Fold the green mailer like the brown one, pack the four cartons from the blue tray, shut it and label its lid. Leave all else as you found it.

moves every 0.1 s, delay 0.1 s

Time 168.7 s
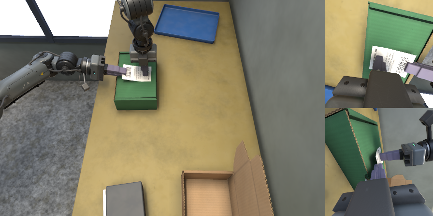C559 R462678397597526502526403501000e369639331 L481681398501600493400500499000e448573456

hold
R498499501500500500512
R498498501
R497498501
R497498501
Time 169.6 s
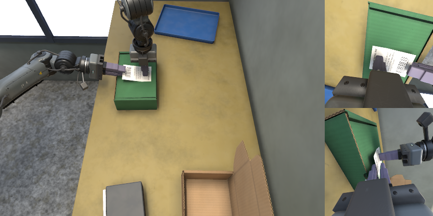C559 R461677397597526502526403501012e367639330 L481681398500600493400500499000e448573456

R475498498
R474497493e476499491 L497507503
R477493481e476497481 L497499502
R479489470e476493470 L495490501
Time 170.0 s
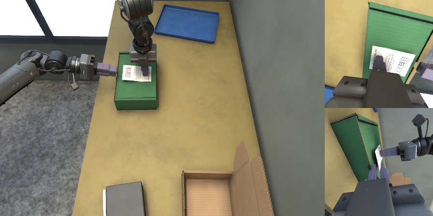C559 R452676396597526502526403501012e361639328 L481681398500600493400500499000e448573456

R483486465e476489466 L485488498
R485486463e480487465 L475494498
R484486463e487485463 L478506500
R484487464 L489514501
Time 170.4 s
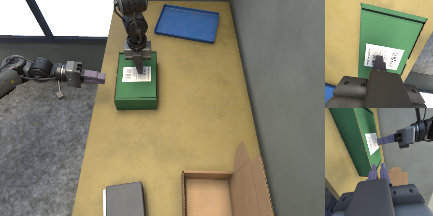C559 R444671381597526502526403501012e351634314 L475678398500600493400500499000e448571460

R488489469 L495514501
R491491477e489487479 L496510502
R495495488e491493489 L496509502
L496507502
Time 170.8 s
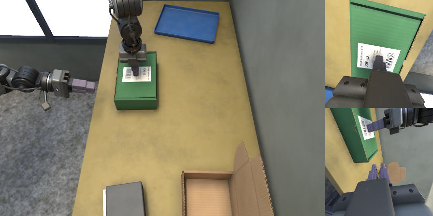C559 R438665368597526502526403501012e347628301 L472682398501600493400501499000e448573461

R499500500 L496499501
L494489499
L485487498e502490506
L476494499e501494508
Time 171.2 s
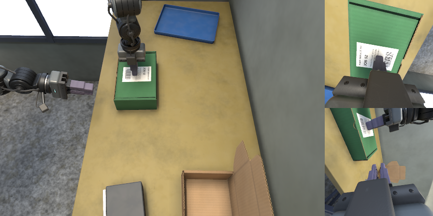C559 R437665367597526502526403501012e346627300 L470680398500600493400500499000e448572462

L479507500
L488515500
L495514501
L496511502
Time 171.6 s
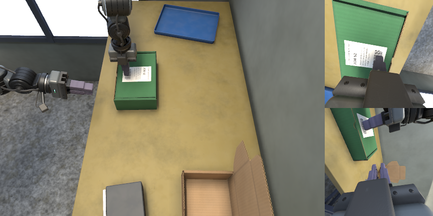C559 R437665367597526502526403501012e346627300 L462681398500600493400500499000e448573463

hold
R498501500 L497508502
L498499501
L500490500
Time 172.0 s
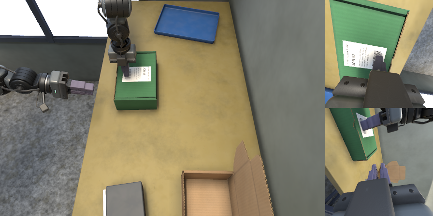C559 R438665367597525502525403501012e346627300 L462682398501600493400501499000e448574464

L502488499
hold
hold
hold
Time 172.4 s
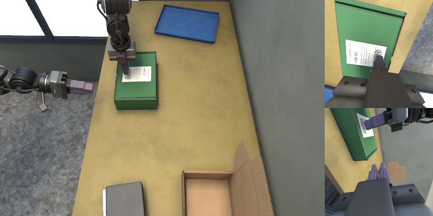C559 R438665367597526502526403501012e346627300 L463679398500600493400500499000e448572464

hold
hold
R501501500
R501501499
hold
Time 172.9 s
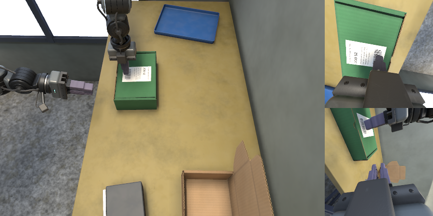C559 R438665367597526502526403501012e346627300 L462679398500600493400500499000e448572464

hold
hold
R500500500500500500540 L498488502500499500540
R500500500500500500540 L495476507500499500540
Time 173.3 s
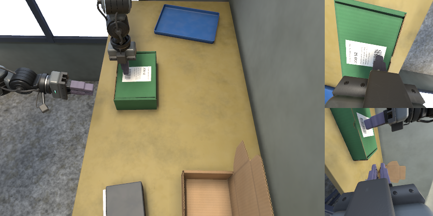C559 R438665367597526502526403501012e346627300 L462678398500600493400500498000e448572464

R500500501500500500540 L492475524500500500540e502481527
R500500501500500500540 L489481540500501500540e499481540
R500500501500500500540 L487485549500500500540
R500500500500500500540 L488487549500500500540
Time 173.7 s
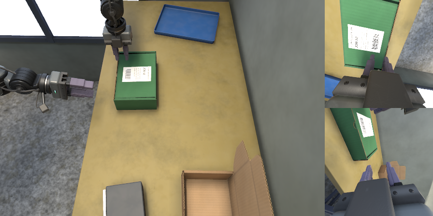C559 R438665367597526502526403501049e346627300 L458668410501600493400500498033e449564476

R500500500500500500538 L490490543500500501540
L492493533500500501539
L495496518
hold
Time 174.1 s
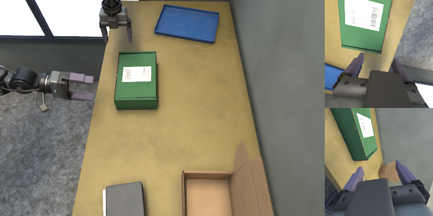C559 R438665367597526502526403501094e346627300 L454664427500600493400500498091e444560495

hold
hold
hold
hold
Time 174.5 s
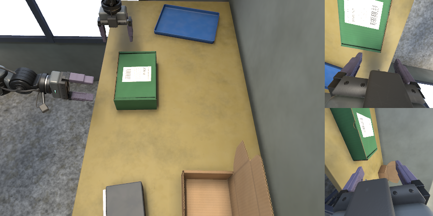C559 R438665367597526502526403501094e346627300 L454664427500600493400500498094e443560496

L500500500
hold
hold
hold
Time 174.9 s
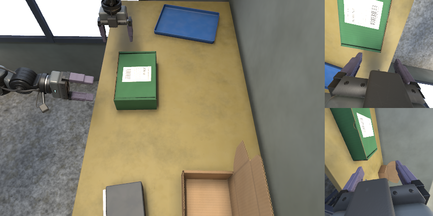C559 R438665367597526502526403501094e346627300 L454664427500600493400500498094e443560496

hold
hold
hold
hold
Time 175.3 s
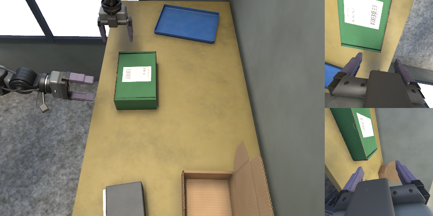C559 R438665367597526502526403501094e346627300 L454664427500600493400500498094e443560496

done
